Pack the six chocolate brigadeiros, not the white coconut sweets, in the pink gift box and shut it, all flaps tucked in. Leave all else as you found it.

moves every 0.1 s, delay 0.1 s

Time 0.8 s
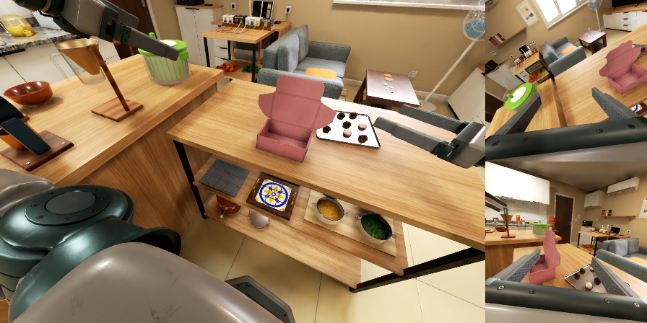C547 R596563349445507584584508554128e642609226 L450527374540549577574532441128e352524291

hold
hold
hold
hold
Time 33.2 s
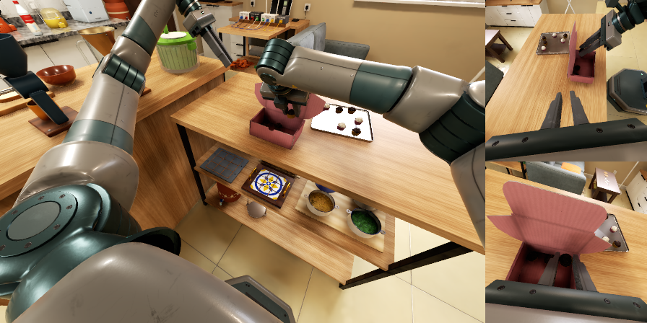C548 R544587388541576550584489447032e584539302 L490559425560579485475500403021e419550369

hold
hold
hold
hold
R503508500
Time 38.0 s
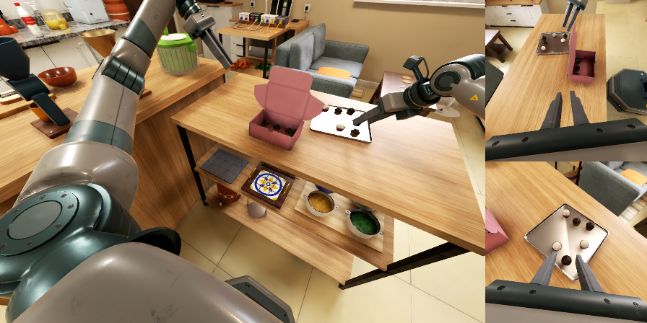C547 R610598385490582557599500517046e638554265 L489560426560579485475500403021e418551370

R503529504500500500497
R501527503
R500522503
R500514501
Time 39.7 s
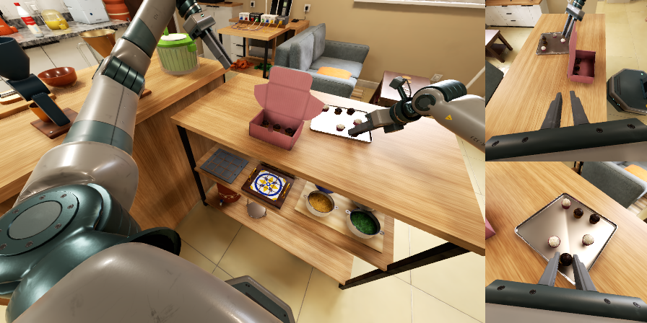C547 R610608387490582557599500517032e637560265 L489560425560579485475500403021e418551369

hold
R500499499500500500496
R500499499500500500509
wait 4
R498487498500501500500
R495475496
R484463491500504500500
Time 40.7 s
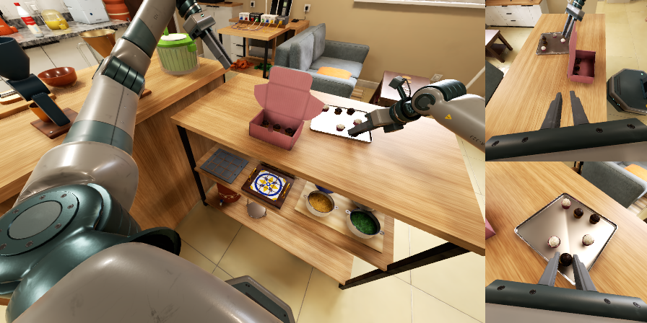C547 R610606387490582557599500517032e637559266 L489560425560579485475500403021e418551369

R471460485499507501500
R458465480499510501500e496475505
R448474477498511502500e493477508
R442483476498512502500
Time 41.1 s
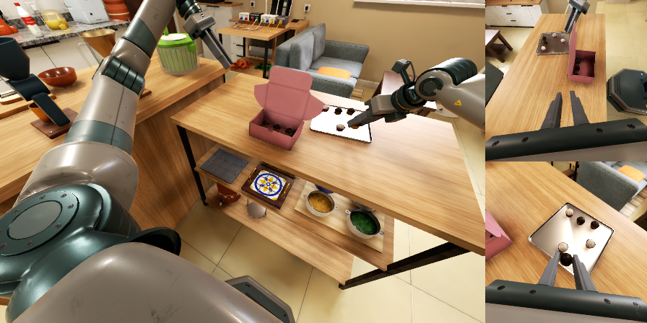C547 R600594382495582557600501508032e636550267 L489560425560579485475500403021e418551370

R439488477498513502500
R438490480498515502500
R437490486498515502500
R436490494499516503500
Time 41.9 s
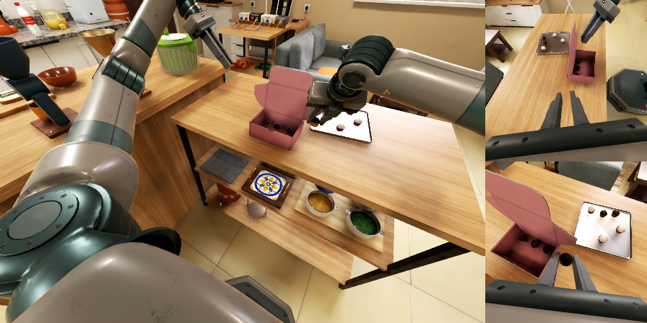C547 R557587377510584553596506473032e612540289 L489560426560579485475500403021e418551370

R440500524502516502500
R443503525502515502500
R447506524502514502500
R457506519502511502500
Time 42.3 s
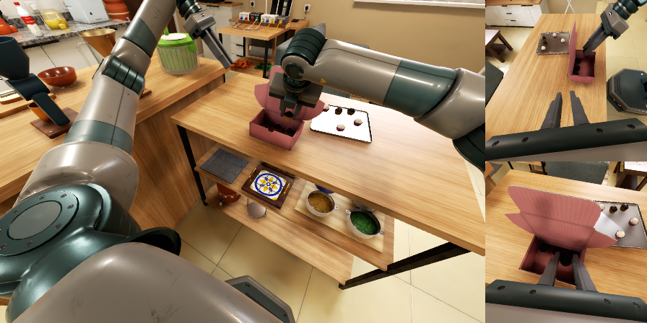C547 R537587386518584551589509455032e589540301 L490560425560579485475500403021e418551369

R468505514502508501500
R483502507502505501500
R493500502
R499499500
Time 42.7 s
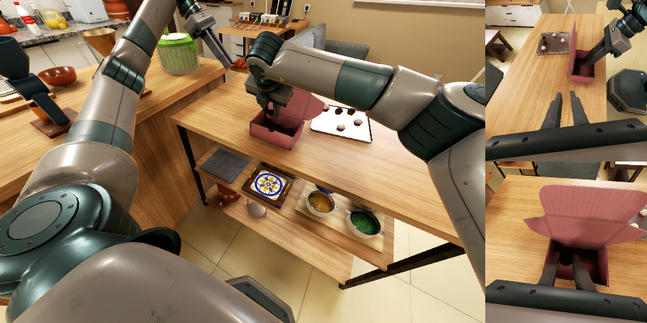C548 R526589391522583551584510447032e579540304 L490560425560579485475500403021e418551369

R500499499500500500500
hold
hold
R499508500
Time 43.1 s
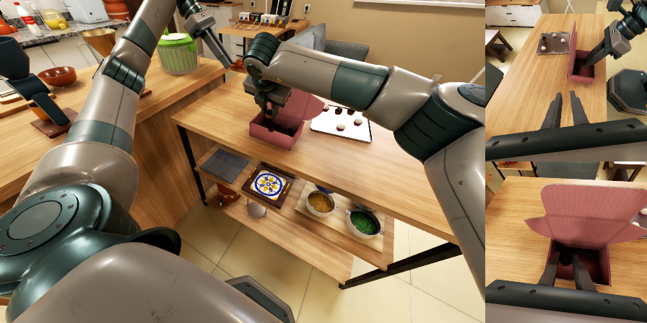C547 R526589391522583551584511447032e578540304 L490560425560579485475500403021e418551369

R498519501
R496529502
R496533502
R496533502
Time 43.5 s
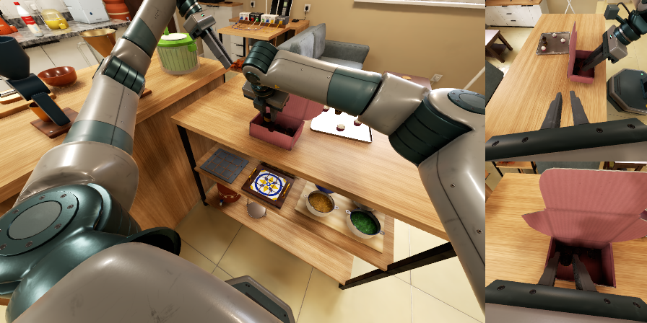C547 R525596392522583551584510447032e577545305 L490560425560579485475500403021e418551369

R497530501
R497525501
R497518501
R498511500
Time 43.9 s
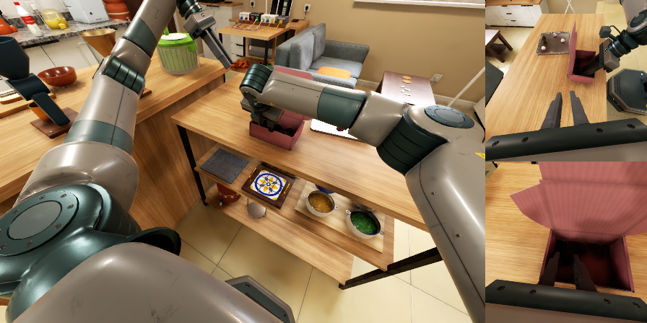C548 R524606393522583551584510447032e576551306 L490560425560579485475500403021e418551369

R498504500500500500510
R499500499500500500505
hold
hold
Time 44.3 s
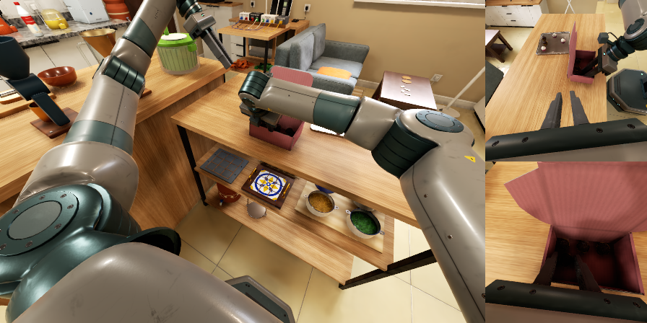C547 R523608393522583551584510447037e575552306 L490560425560579485475500403021e418551369

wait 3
R501488498
R502475498
R504460496
R508450492500500500513
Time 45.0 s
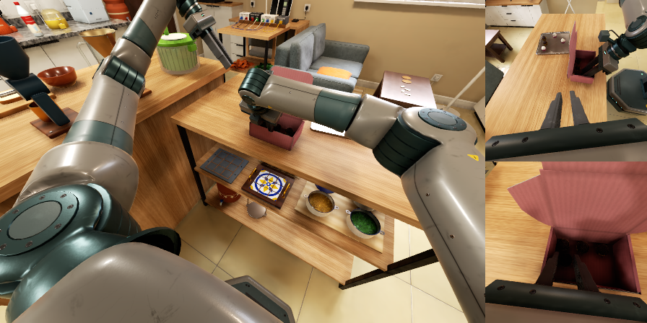C548 R524602393522583551584510447037e576548305 L490560425560579485475500403021e418551369

R516444488501499500500
R525443484501498499500
R538449479502496498500
R547457475502495497500
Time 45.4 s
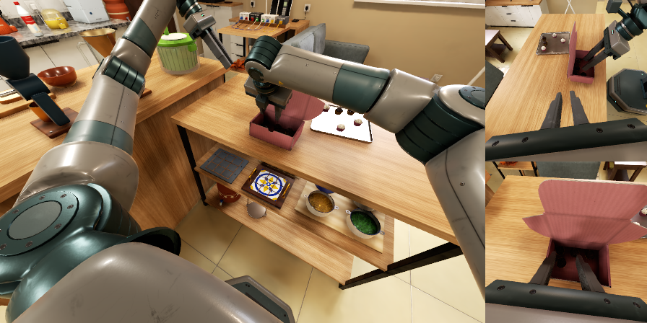C548 R529585389521583552585510448050e584537302 L490560425560579485475500403021e418551369

R554465473502494497500
R557469474502494497500e556482471
R560471478502493497500e556486468
R562473483503493497500
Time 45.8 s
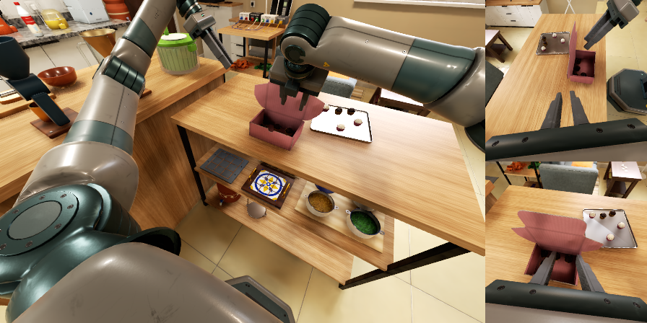C547 R547573381521580556589509455050e604531292 L490560425560579485475500403021e418551369

R564477494503493497500
R565483505504494496500
R562493520504495496500
R558504531504495496500
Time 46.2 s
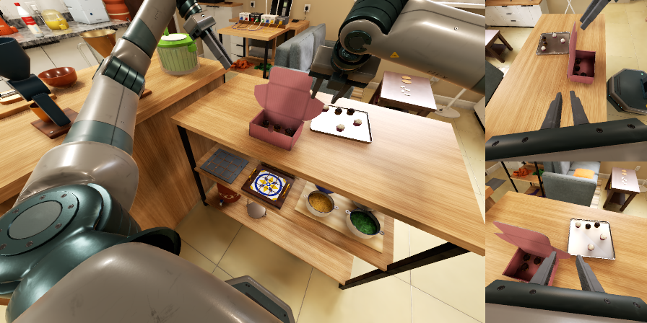C547 R569566380519577561592507463050e619531281 L490561425560579485475500403021e418551370

R552515540504495496500
R547523544504496497500
R542529546504496497500
R539533547504497497500
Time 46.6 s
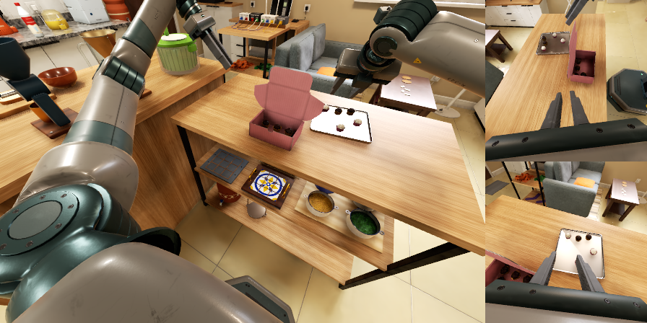C547 R587572393518574565595505468050e622539281 L489561426560579485475500403021e418551369

R536535547504496496500
R535535547504497496500
R533535546504497497500
R530534543504497497500
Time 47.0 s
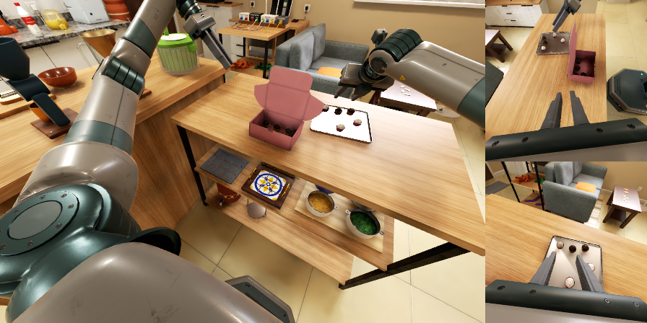C547 R601585412518571568596502473050e617548286 L489561425560579485475500403021e418551369

R525528535
R518521525503498498500
R510511514
hold
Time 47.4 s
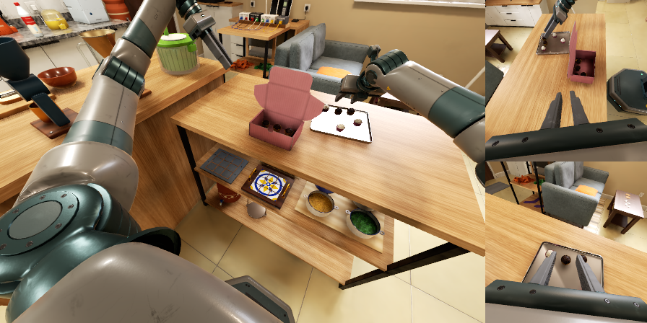C548 R609593421518569570597500475050e611553290 L489561425560579485475500403021e418551369

hold
hold
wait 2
R499498499
hold
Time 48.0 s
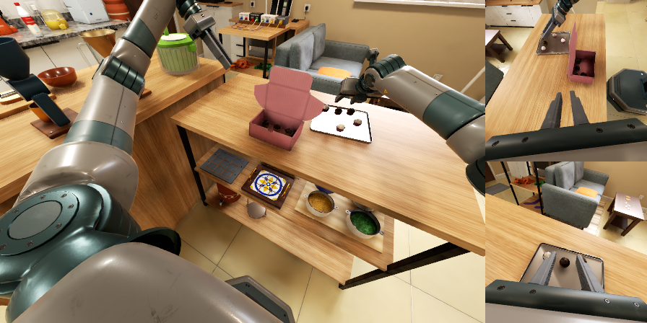C547 R609594423518568571597500475050e611554290 L489561425560579485475500403021e418551369

hold
hold
R501509501500500500497
R502519504
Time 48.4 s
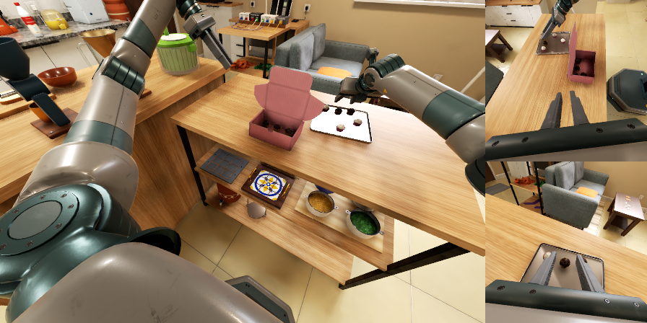C547 R609594423518568571597500475049e610554291 L489561425560579485475500403021e418551369

R502527505500500500497
R502528506
R501525505
R501520503
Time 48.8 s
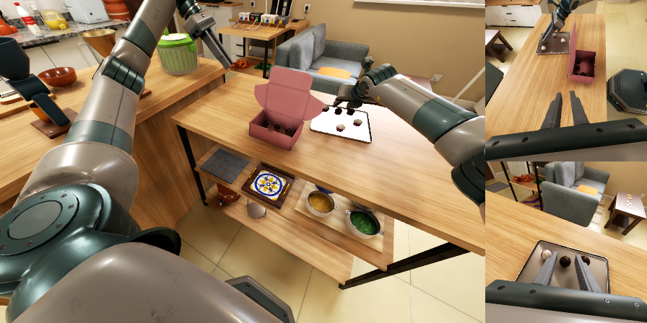C548 R610604425518568571597500475044e607559292 L489561425560579485475500403021e418551369

R501513501
hold
R500500499
R499498498501500500497
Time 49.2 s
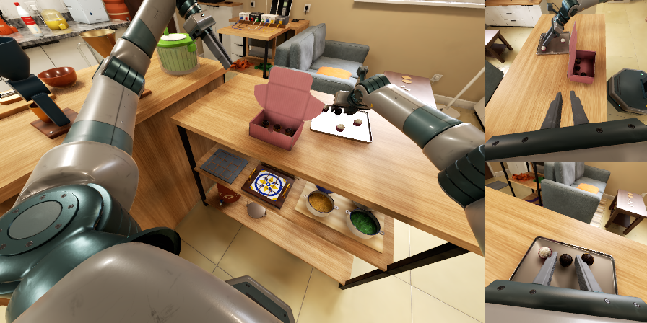C548 R610608426518568571597500475044e606561293 L489561425560579485475500403021e418551369

hold
R500499498500500500497
hold
R500499499500500500497
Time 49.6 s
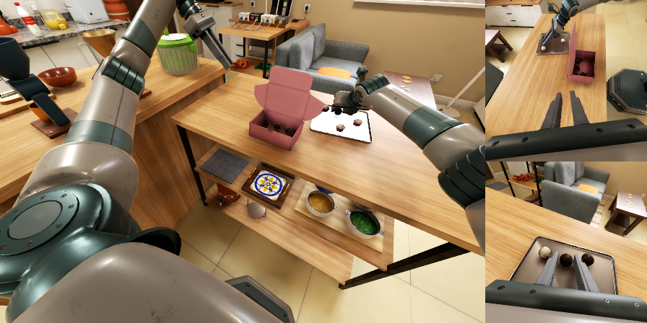C547 R610608426518568571597500475038e606561293 L489561425560579485475500403021e418551369

hold
R500498498500500500497
hold
hold
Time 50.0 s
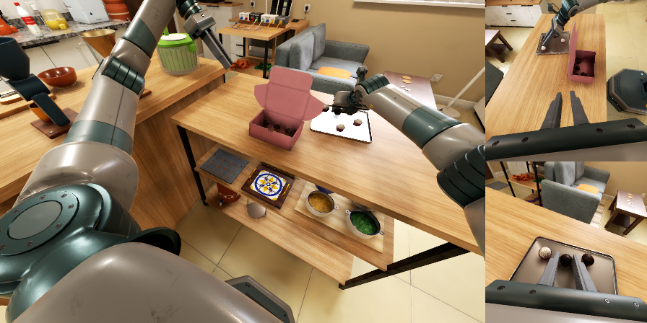C547 R610608426518568571597500475032e606561293 L489561425560579485475500403021e418551369

R500498498500500500497
hold
R500498498501500500496
R500499498501500500509
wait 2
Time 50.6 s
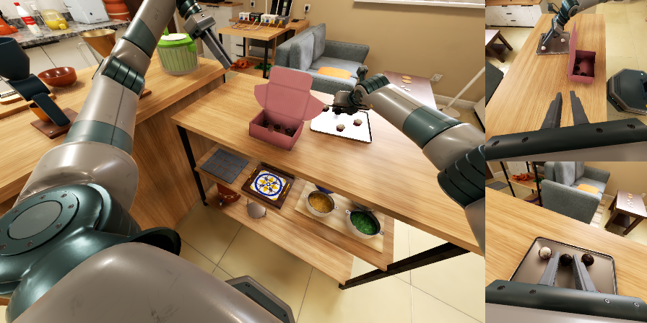C547 R610608426518568571597500475032e606561293 L489561425560579485475500403021e418551369

hold
hold
R499487496
R498476492499501500500
R493464481
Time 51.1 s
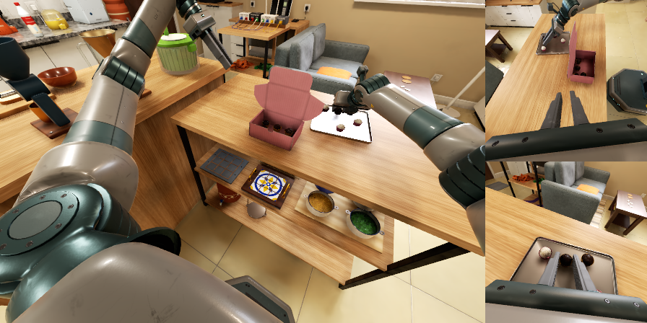C548 R609605426518568571597500475032e607560292 L489561425560579485475500403021e418551369

R488460469498502501500
R482464456497503501500e529475480
R478470448496504501500
R475478442495504501500
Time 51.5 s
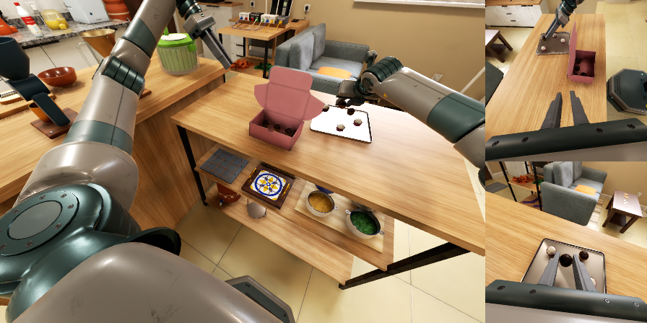C547 R604592413520570569596500472032e617551286 L489560425560579485475500403021e418551369

R474483440495505501500
R473487439495505502500
R471489439494505502500
R469490440494505502500
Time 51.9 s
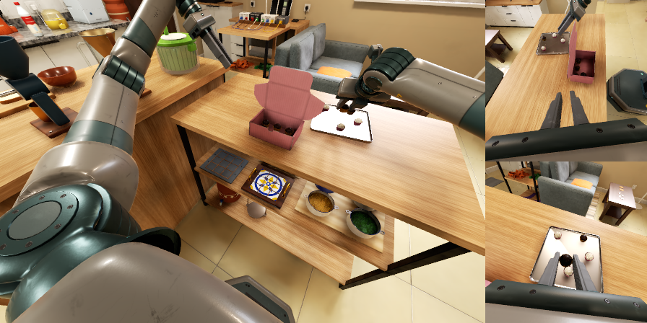C547 R594587394523573564594500467032e625546279 L489560425560579485475500403021e418550370

R466491442494505501500
R461491446495505501500e498484500
R456492452495506502500
R448493465494506502500
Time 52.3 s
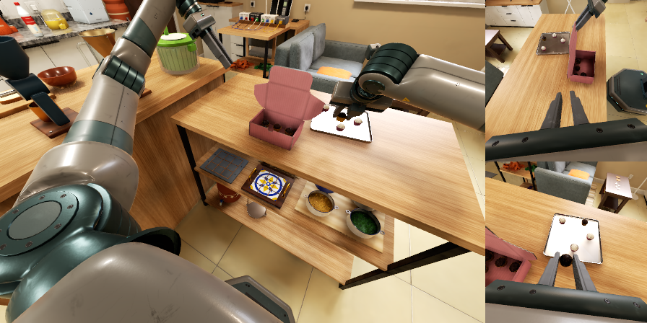C547 R581584375525577559592500461032e626541277 L489560425560579485475500403021e418551370

R442495480494507502500
R437497497495507502500
R437500510496506502500
R439503519497506502500
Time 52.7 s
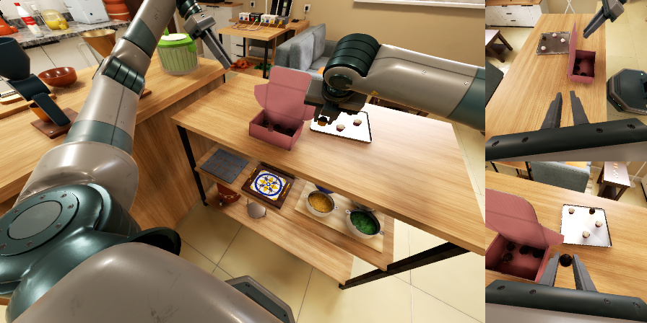C547 R561583373528581552589499454032e611538289 L490561426560579485475500403021e418551369

R441506524498505502500
R445509525499505502500
R449512524499504502500
R460511520499503502500
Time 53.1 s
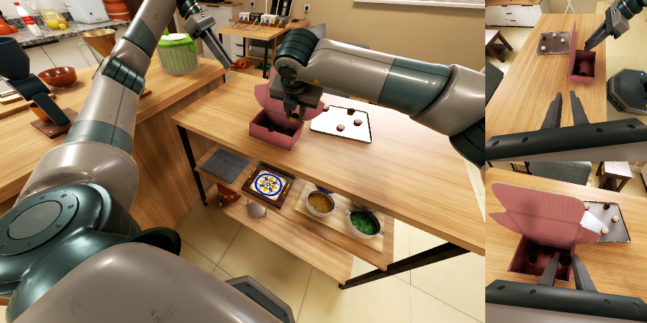C547 R542586382529583547586499448032e591538300 L490561425560579485475500403021e418551369

R471509515500502501500
R484505508
hold
hold
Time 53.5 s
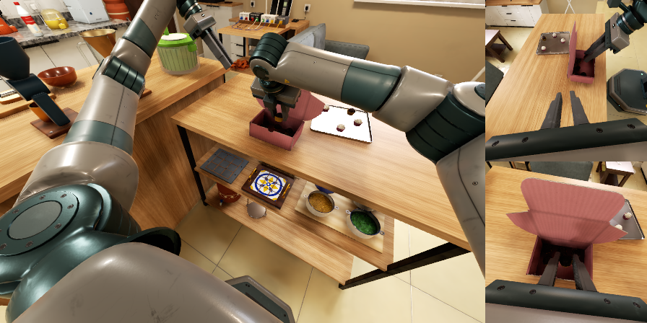C548 R534589386529584546585500447032e582540303 L490561425560579485475500403021e418551369

hold
hold
R500511499500501500500
R501524499
R502535499
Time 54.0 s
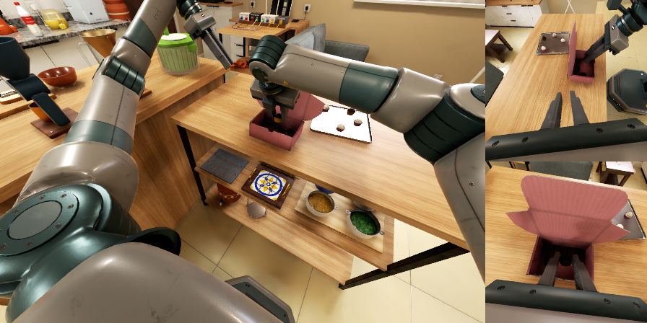C547 R534593386530584546584500446032e582542304 L490560425560579485475500403021e418551369

R502537500
R500535500
R497529501
R494520502
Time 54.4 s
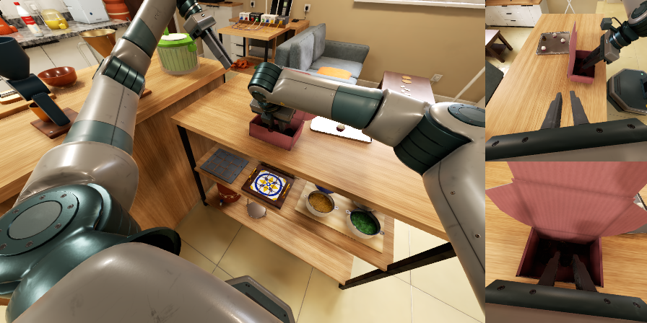C547 R534605387530584546584500446032e582549304 L490560425560579485475500403021e418551369

R492512504
R494506503
R497502501500500500510
R499501499500500501505
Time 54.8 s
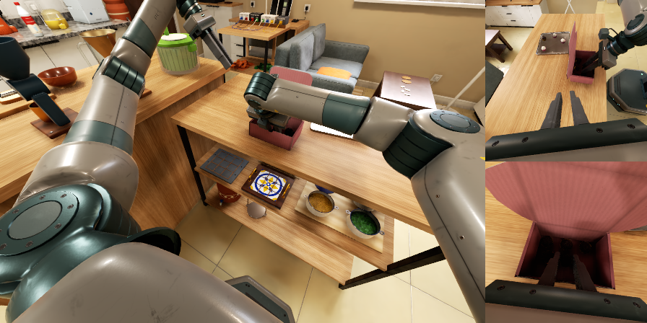C547 R532608388530583546584500446040e579551305 L490560425560579485475500403021e418551370

hold
hold
hold
hold
hold
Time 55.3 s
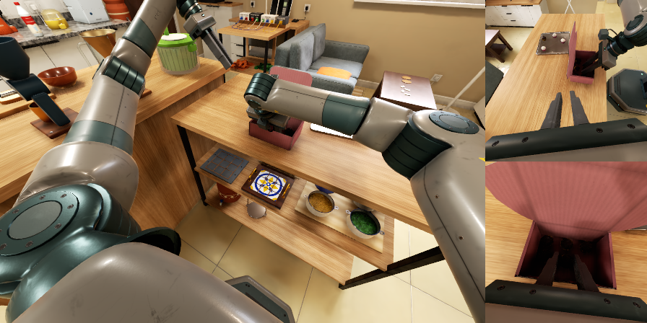C547 R532609388529584546584500446037e580552305 L490560425560579485475500403021e418551369

hold
R501498499
hold
hold
R501499499
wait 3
R500488499
R500476498
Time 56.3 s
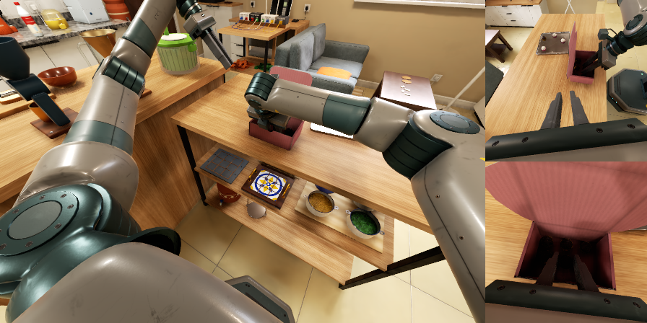C548 R532608388529584546584500446037e580551305 L490561425560579485475500403021e418551369

R500460498
R502452495500500500513
R513450490500499499500
R525455483501497499500
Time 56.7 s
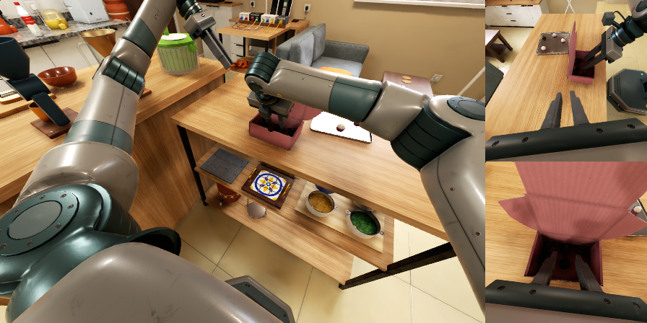C548 R533594387529584546584500446050e581543304 L490561425560579485475500403021e418551369

R541470475502496498500
R552485470502495498500
R559498468502495498500
R561504470502495498500
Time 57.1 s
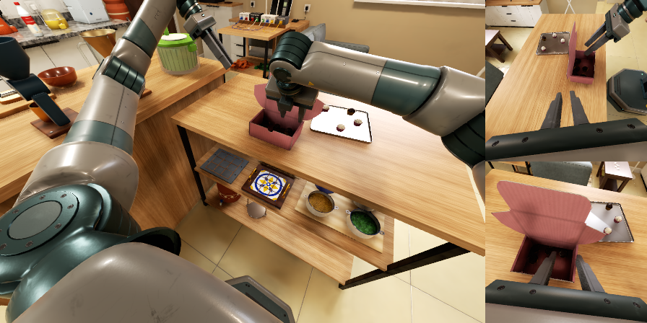C547 R549586378528582550587500451050e599539296 L490560425560579485475500403021e418551369

R562510475502495498500
R563512481503495497500
R564514494503495497500
R564513507504495497500e541514468
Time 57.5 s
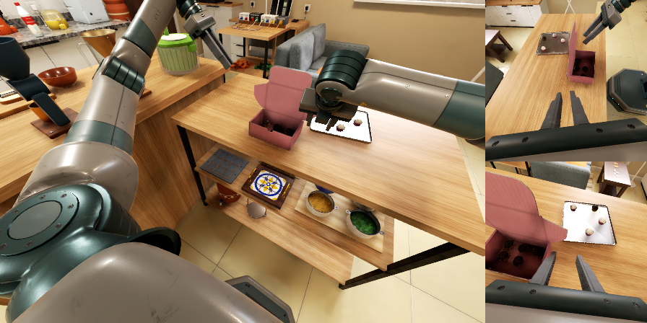C547 R570590372528579555590499457050e619543284 L490560425560579485475500403021e418551370

R561511523505496498500e529513476
R556507534506497498500e519513484
R552504543506498498500e509512492
R548502548506498498500e500511501
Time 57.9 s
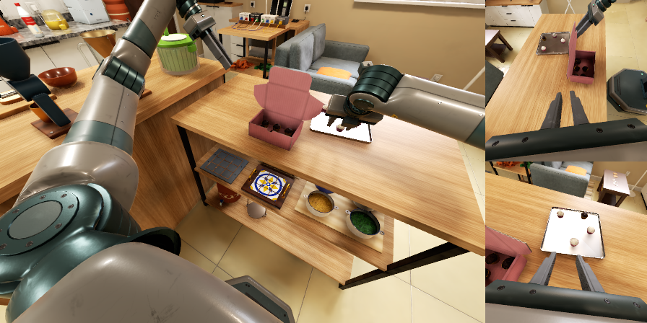C547 R590594382527575560592499460050e627547277 L489561426560579485475500403021e418551370

R546501551506498498500
R544499553506498498500
R543499554507498498500
R542498554507498498500
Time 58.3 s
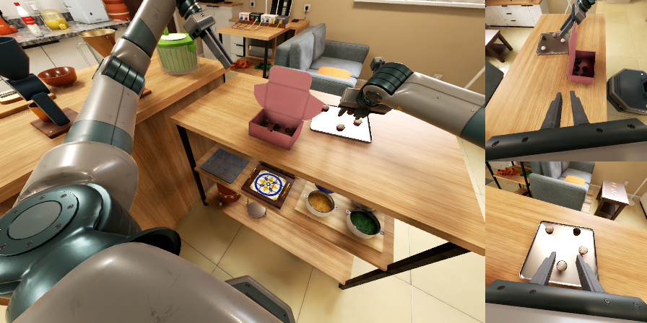C547 R606594400527571565593499462050e625550279 L489560425560579485475500403021e418551369

R540498553507498498500
R538497550506498498500
R530497541506499499500
R522498530
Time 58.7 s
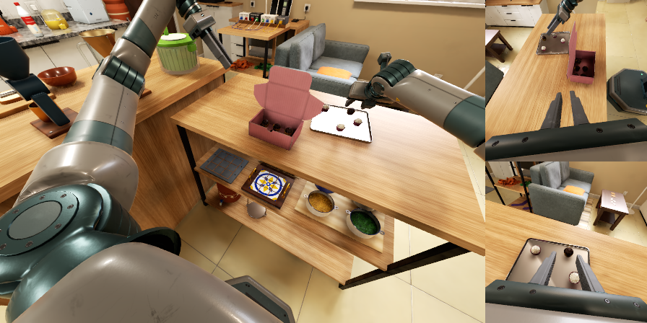C547 R619594417527566570594500465050e617553285 L489560425560579485475500403021e418551369

R512498517503500499500
hold
hold
R500498499501500500500
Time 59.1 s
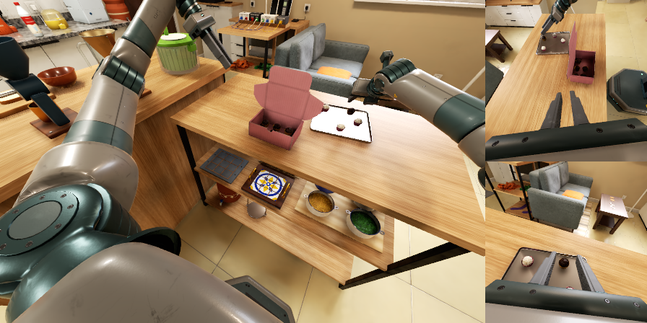C547 R623594421527564571594500465050e614554288 L489560425560579485475500403021e418551369

hold
R500499498
R500504500500500500497
R501514503500500500496
R501522506
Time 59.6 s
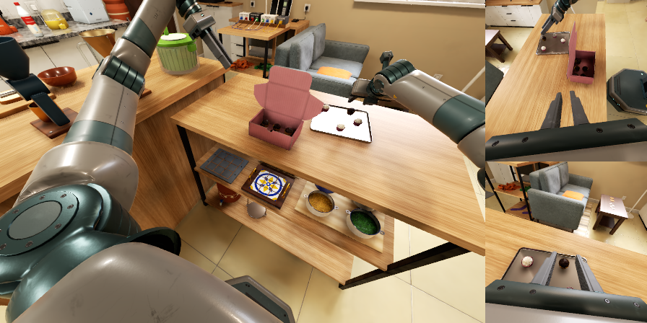C547 R623595422527564572594500465046e614555289 L489560425560579485475500403021e418551369

R502527506500500500497
R502526506
R502523504
R502516503
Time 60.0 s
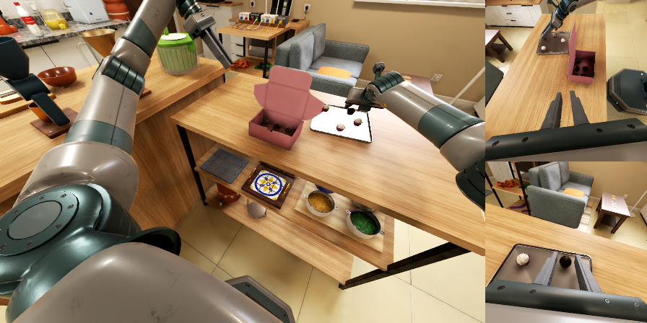C548 R624605425527564572594500465043e610560291 L489560425560579485475500403021e418551369

R501509500
hold
hold
R500499498501500500497
R500499498501500500496
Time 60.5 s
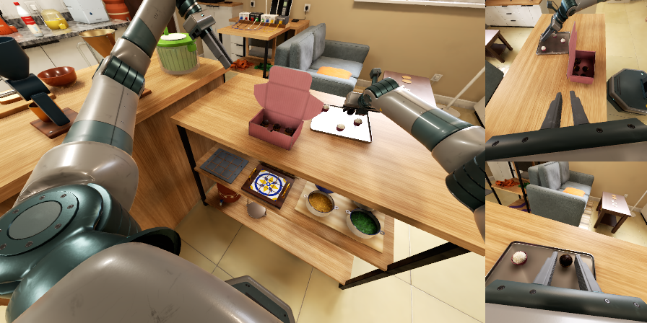C547 R624607425527564572594500465043e609561291 L489560425560579485475500403021e418551369

hold
R500498498500500500497
hold
R500498498500500500497
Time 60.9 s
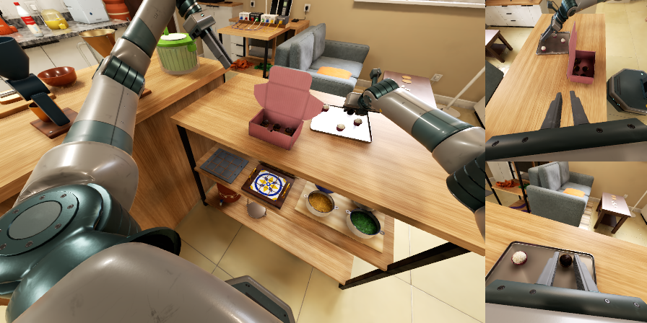C547 R624607425527564572594500465036e609561291 L489560425560579485475500403021e418551369

hold
R499499498500500500497
hold
hold
